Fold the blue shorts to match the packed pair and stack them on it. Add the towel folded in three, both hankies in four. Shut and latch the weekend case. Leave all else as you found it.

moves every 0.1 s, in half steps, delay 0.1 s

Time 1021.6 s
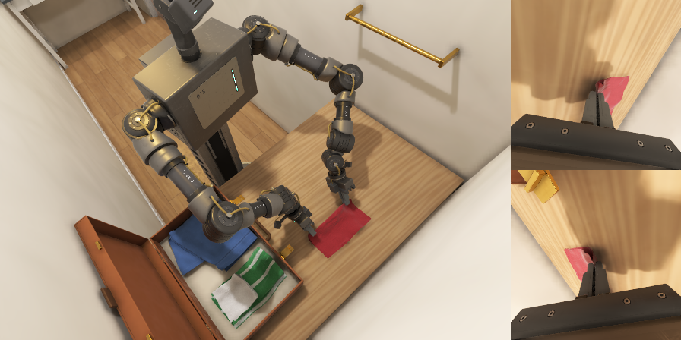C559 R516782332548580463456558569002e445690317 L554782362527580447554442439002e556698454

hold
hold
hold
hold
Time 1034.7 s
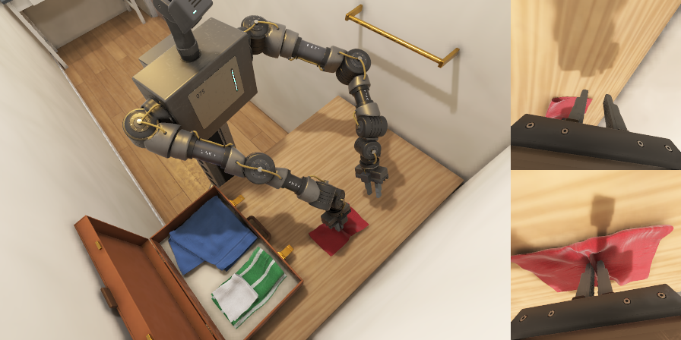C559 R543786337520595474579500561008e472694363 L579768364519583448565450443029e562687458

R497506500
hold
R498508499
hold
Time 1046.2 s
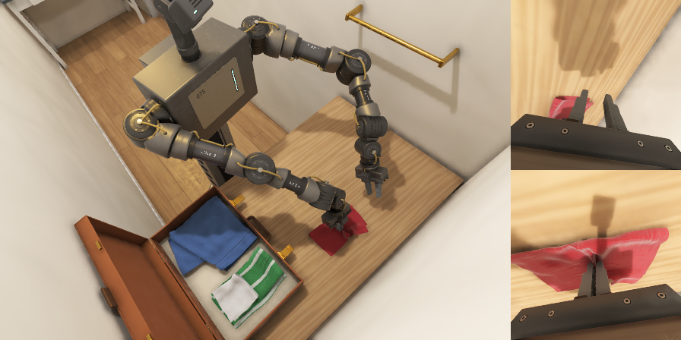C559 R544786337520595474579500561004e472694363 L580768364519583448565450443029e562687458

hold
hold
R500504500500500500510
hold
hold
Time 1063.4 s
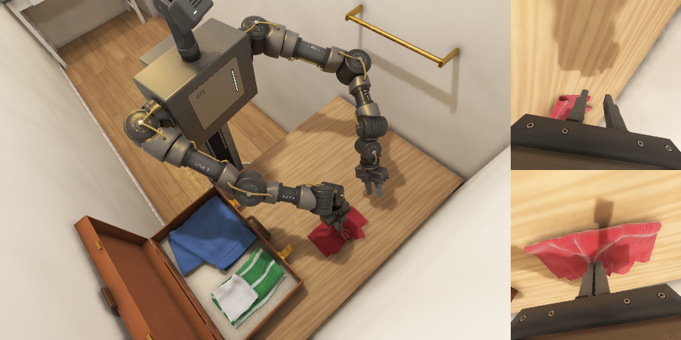C559 R541778336519594472582500558002e464700349 L579768364519583448565450443029e562687458

R500514500498496499500
R500516500500496500500
R500516503
R500516503
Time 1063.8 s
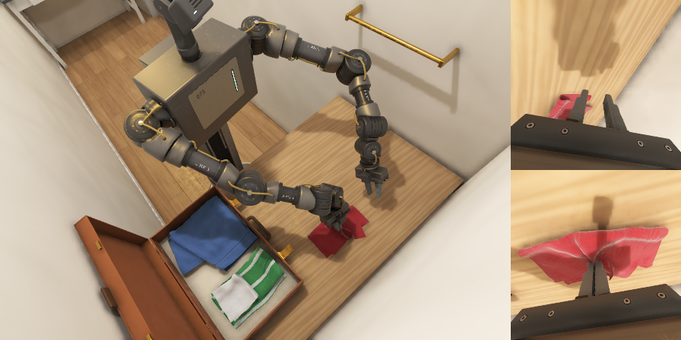C559 R542781336520594472580500560002e464701350 L579768364519583448565450443029e562687458

R502514501500498500500
R502514501
R502512501
R499510502
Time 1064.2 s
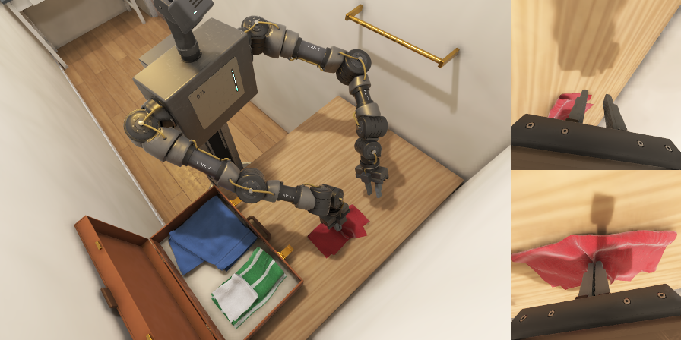C559 R542784336520594473580500561002e465702352 L580768364519583448565450443029e562687458

R500506500
hold
hold
hold
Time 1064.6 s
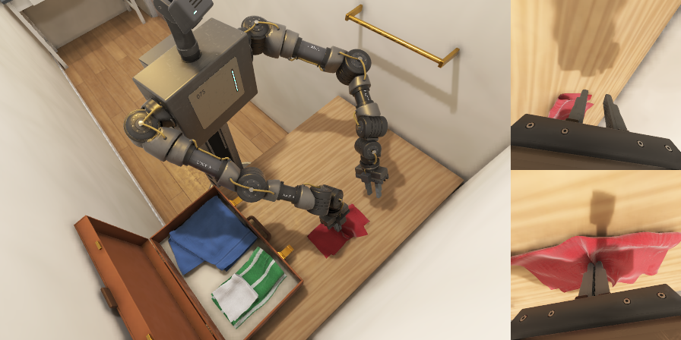C559 R542786336520594473580500561002e465702353 L580768364519583448565450443029e562687458

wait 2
R500502500
hold
R500502500
hold
R500502500500498500512
hold
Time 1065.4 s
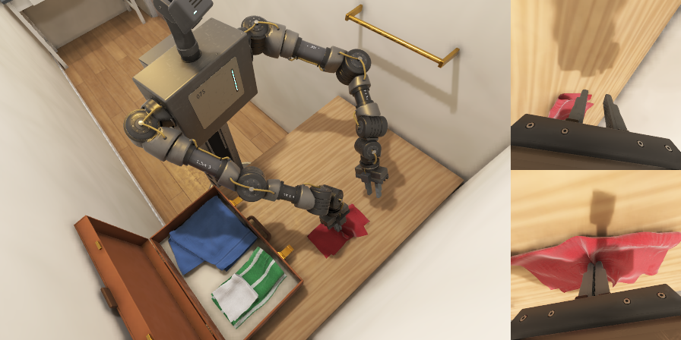C559 R542786336520594473580500561002e465702353 L579768364519583448565450443029e562687458

R500502500500500500500
hold
R498502499500500500512
hold
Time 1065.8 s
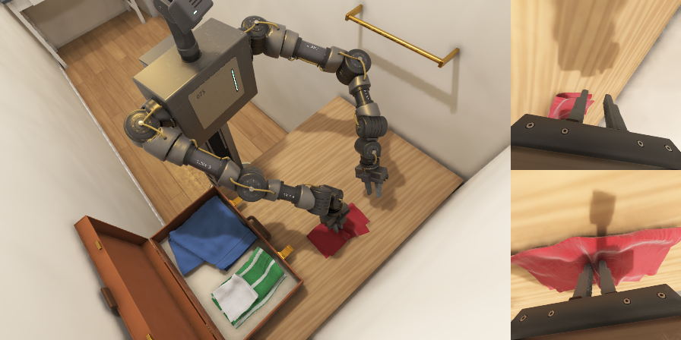C559 R542786336521594473579500561014e465702353 L579768364519583448565450443029e562687458

hold
hold
R498502499500500500512
hold
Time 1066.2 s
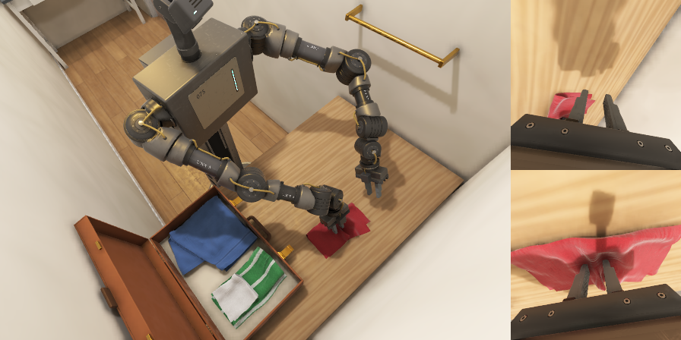C559 R542786336521594473579500561026e465702353 L579768364519583448565450443029e562687458

hold
hold
R500502500500500500513
hold
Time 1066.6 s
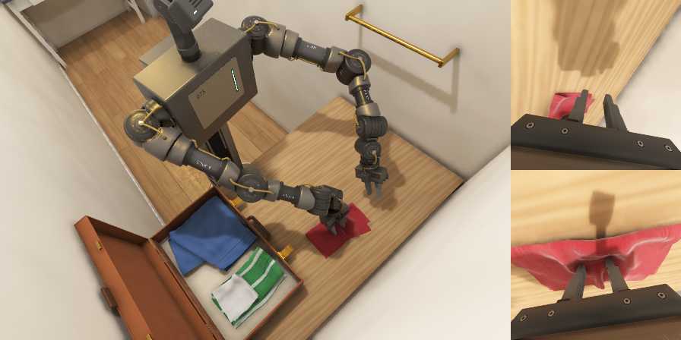C559 R542786336521594473579500561044e465702353 L579768364519583448565450443029e562687458

hold
hold
R500502500500500500512
hold
hold
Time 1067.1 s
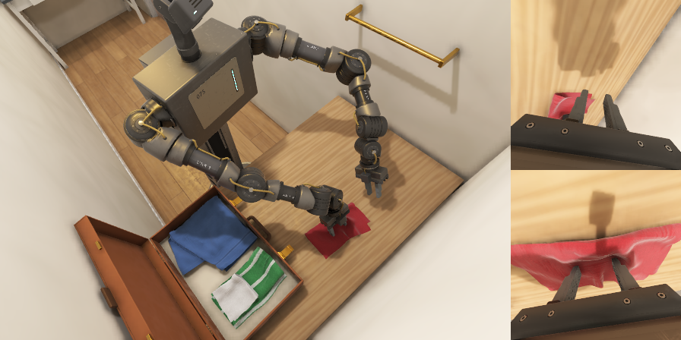C559 R542786336521594473579500561062e465702353 L579768364519583448565450443029e562687458

hold
R498502499500500500512
hold
hold
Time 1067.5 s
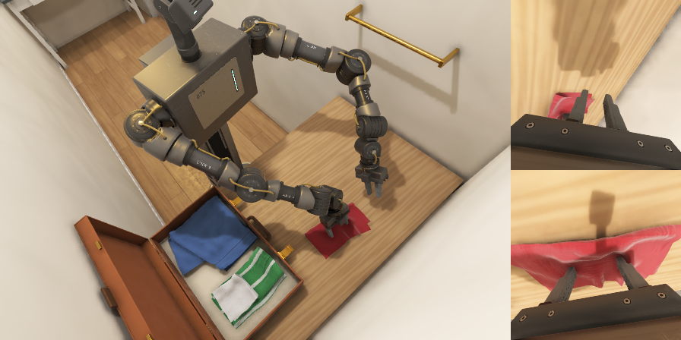C559 R542786336521594473579500561074e465702353 L579768364519583448565450443029e562687458

hold
R498504499500500500512
hold
R497502500
hold
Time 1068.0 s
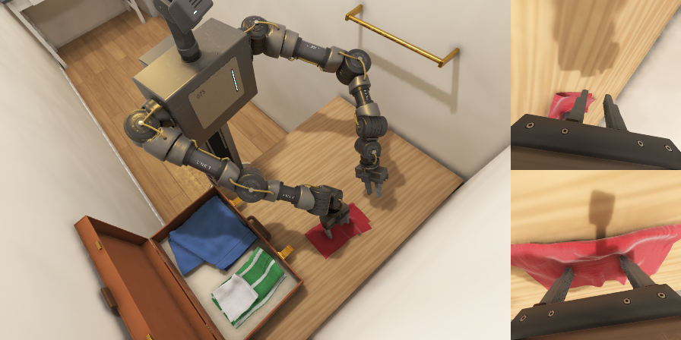C559 R542786336521594473579500561086e465702353 L579768364519583448565450443029e562687458

R500502500502500501512
R500504500
hold
R499502502
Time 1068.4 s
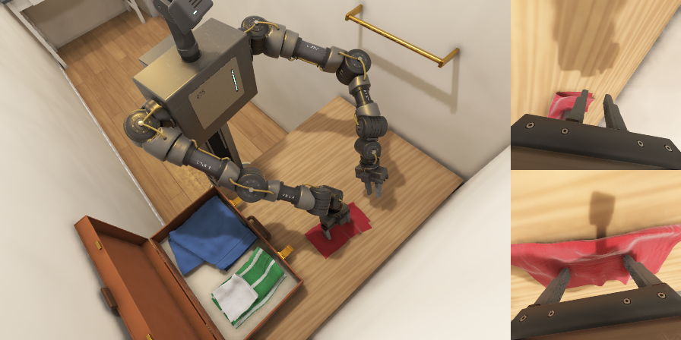C559 R542786336521594473579500561098e465702353 L579768364519583448565450443029e562687458

R499502502500500500511
hold
R498502499
hold
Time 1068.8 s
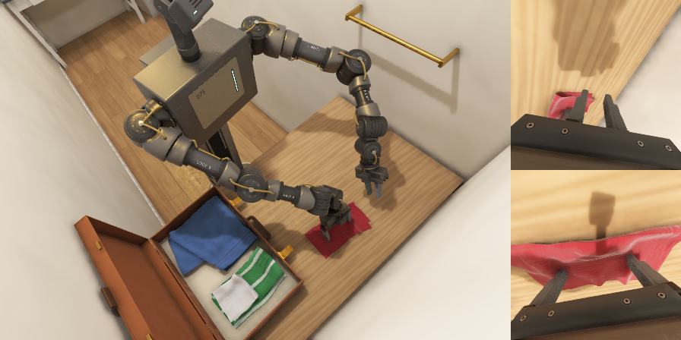C559 R542786336521594473579500561108e465702353 L579768364519583448565450443029e562687458

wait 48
R501490498498502499500
R501482498497506497500
R504474498495506496500
R503474500494506498500
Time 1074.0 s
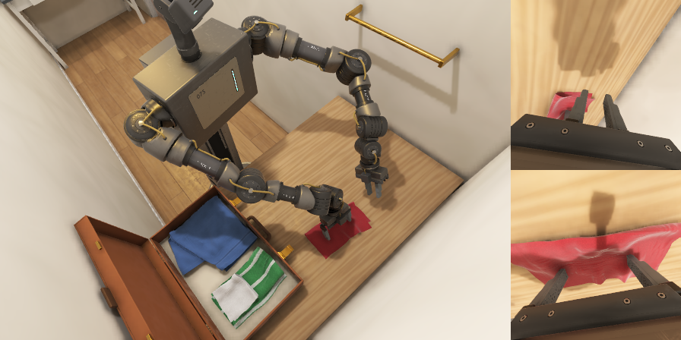C559 R542784336521594472580500560109e464702352 L580768364519583448565450443029e562687458

R503482500
R500492500498502499500
hold
hold
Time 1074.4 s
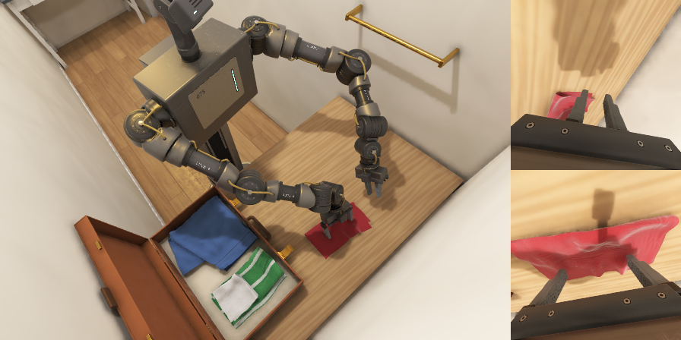C559 R543781336521593469582501558109e464702351 L579768364519583448565450443029e562687458

hold
L500498500
R502498501e503502500 Le502502501
Re501508496 L500498500e503506503
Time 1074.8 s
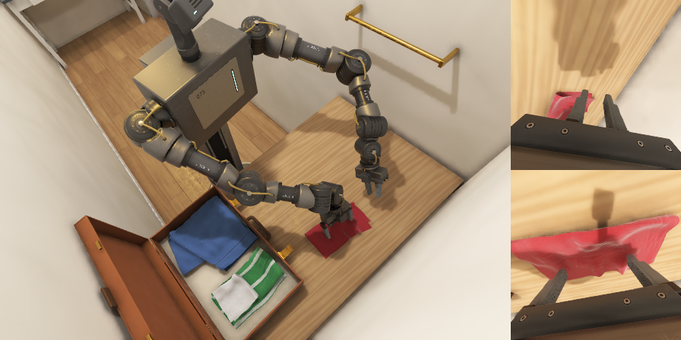C559 R543781336522592469582500558109e463703350 L580768364519583448565450443029e562687458

Re502516491 Le505510504
Re499522489 Le507512504
Re500526487 Le507514504
Re502528488 Le509516505
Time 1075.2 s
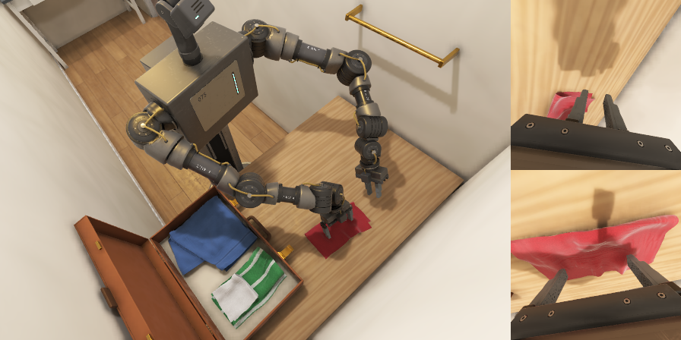C559 R543780336522592469582500558109e463705349 L580768364519583448565450443029e563689458

Re503530490 Le509518505
Re504530493 Le506518505
Re504528493 Le507518504
Re505526494 Le506518502
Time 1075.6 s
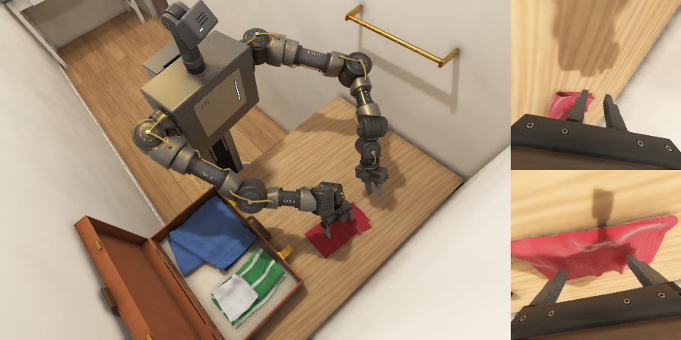C559 R543780336522592469582500558109e464711347 L580768364519583448565450443029e564692459

Re505524497 Le506518502
R500500500e507520498 Le504514501
Re506516500 Le504512501
hold
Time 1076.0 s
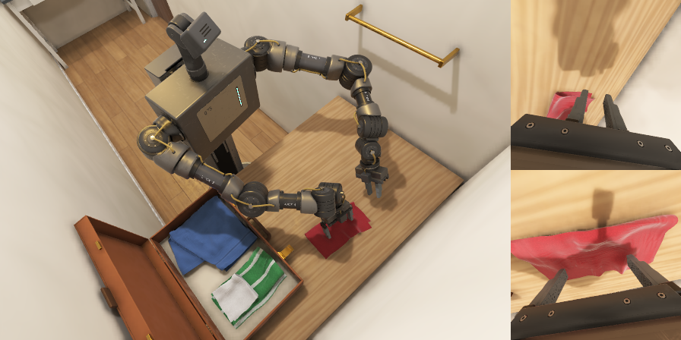C559 R543780336522592469582500558109e465716346 L580768364519583448565450443029e565696460

Re503506500 L500500500e502506501
hold
hold
hold
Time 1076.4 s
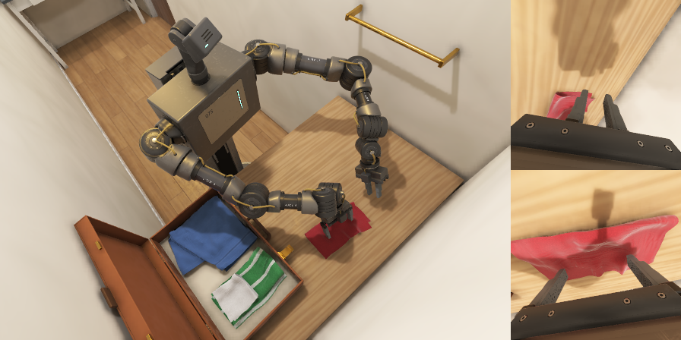C559 R543781336522592469582500558109e465718345 L579768364519583448565450443029e566697460

hold
R500500500500500500496
R504500498
R508496496498500499489
R515494495497502497500
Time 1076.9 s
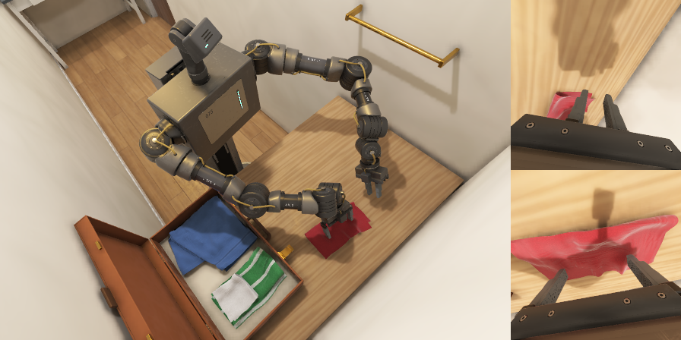C559 R543780336522592469582500558105e465718346 L580768364519583448565450443029e566697460

R521494494497502497490
R526496491495504496500
R529496488495504496495
R530498486494504495500
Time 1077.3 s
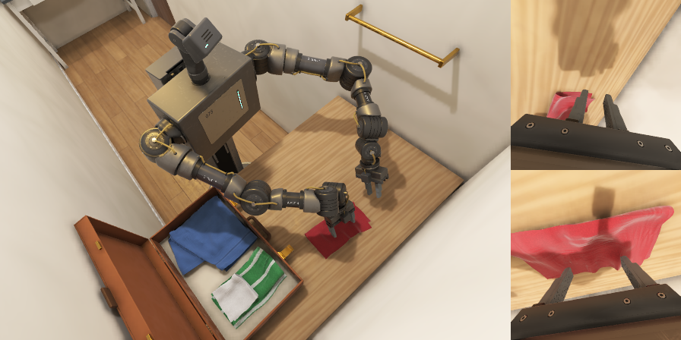C559 R547780335523591467583500556088e467715347 L580768364519583448565450443029e566697460

R532500488494502495500
R527508486494502498500
R524514487495502496500
R516518490495502496500
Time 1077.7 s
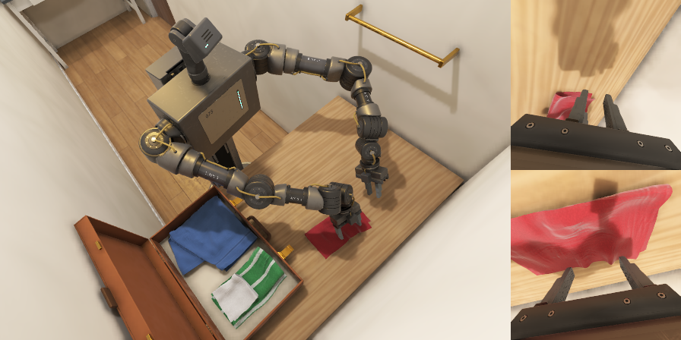C559 R553780332524590463584500555083e471711352 L580768364519583448565450443029e566697460

R508520494
R503518497
R501514498
R500508500
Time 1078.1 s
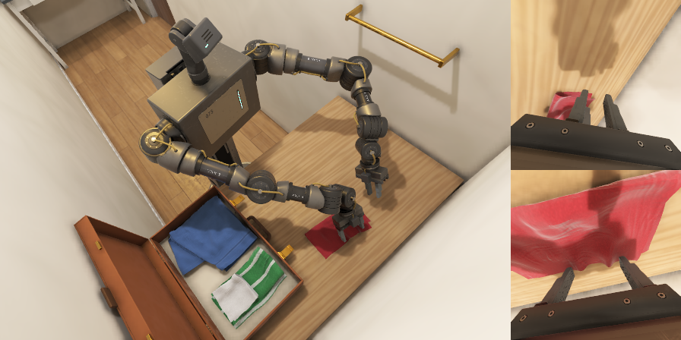C559 R555784330525588461584500554083e472711355 L580768364519583448565450443029e566697460

hold
hold
hold
R500502500
R501504498
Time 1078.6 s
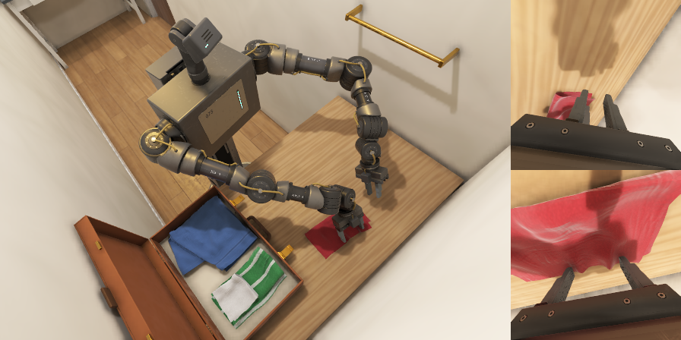C559 R555785330525588461584500554083e472712356 L580768364519583448565450443029e566697460

R501504498
R501504498
hold
R501504498500500500505
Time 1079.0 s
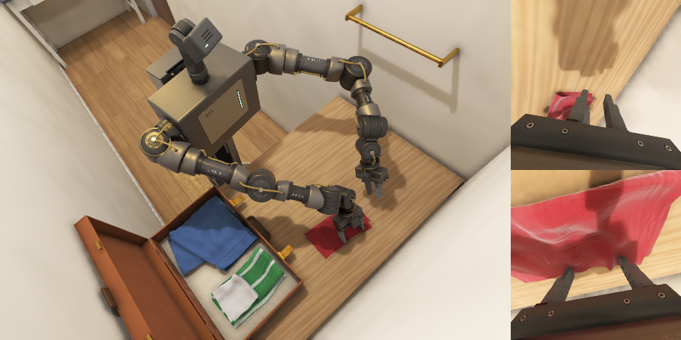C559 R556785330525588461584500554083e472712356 L580768364519583448565450443029e566697460

R503504500
R503504503500500500511
R503504503
R503502503500500500505
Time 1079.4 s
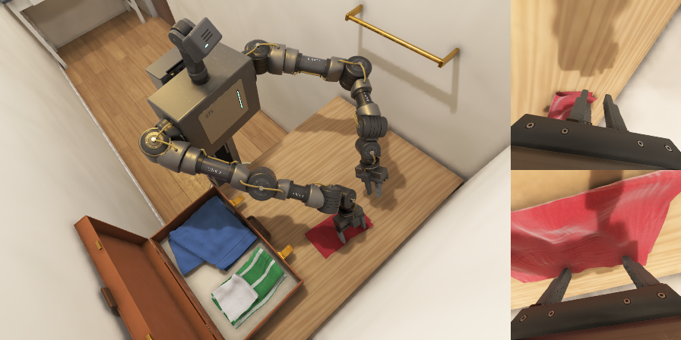C559 R556785330525588460584500554094e473711358 L580768364519583448565450443029e566697460

R505502504
R507504504502500501506
R507504504
R505504504500500500506
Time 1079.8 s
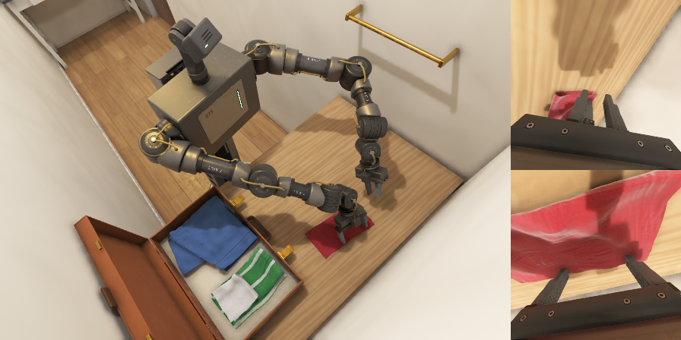C559 R557785331525589461584500554104e474710360 L579768364519583448565450443029e566697460

R505504504
R505504504
hold
R502504501
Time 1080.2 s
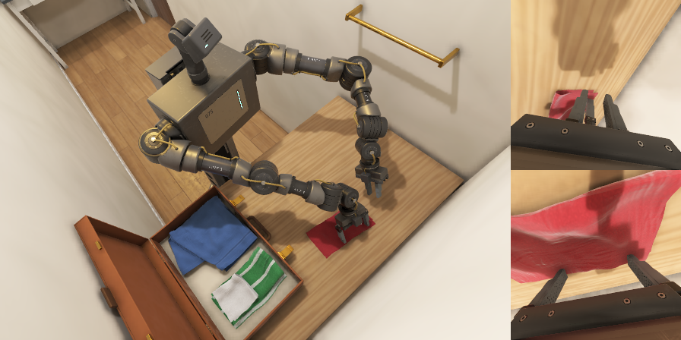C559 R558785331525588460584500554110e475709362 L579768364519583448565450443029e566697460

hold
hold
hold
R499504502
R497504503
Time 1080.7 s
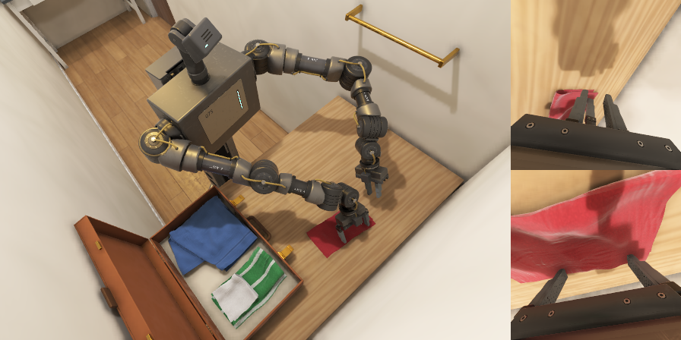C559 R559785331525588460584500554110e475709363 L579768364519583448565450443029e566697460

R496506505500496500500
R496506505
R495506503502496501500
R493506505502496501500
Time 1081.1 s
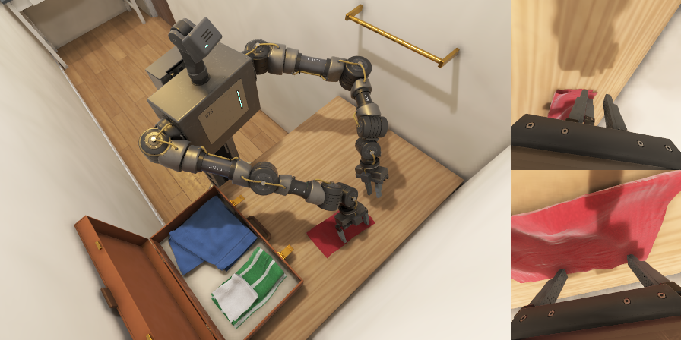C559 R558785332526588460583500555110e475710362 L579768364519583448565450443029e566697460

R493508505502496501500
R493508505502496501500
R493508505502496501500
R493508505502496501500
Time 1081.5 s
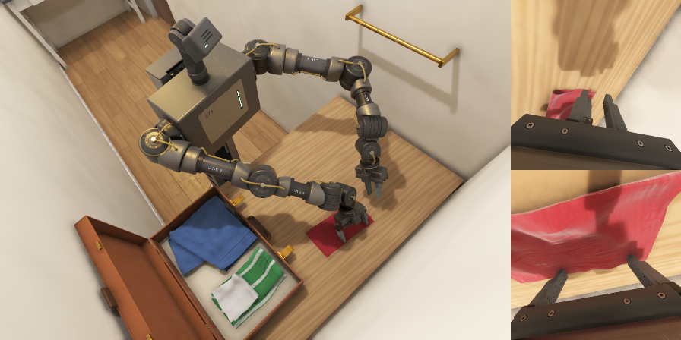C559 R558785333527588462582500558110e474711360 L579768364519583448565450443029e566697460

hold
hold
R494508500
hold
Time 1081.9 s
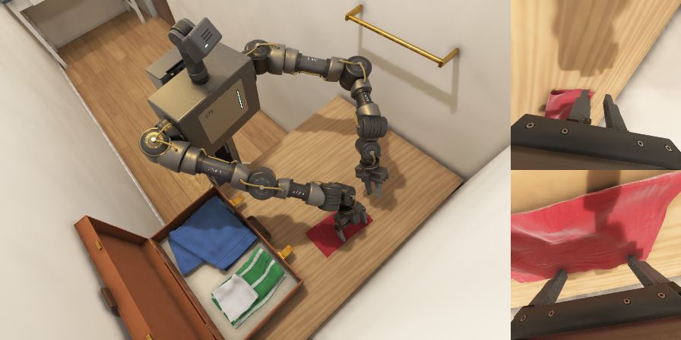C559 R557785334528588462581500559110e473711358 L579768364519583448565450443029e566697460

hold
R497498500
R497496500503500503500e496502492
R494488500503502503500e496502489
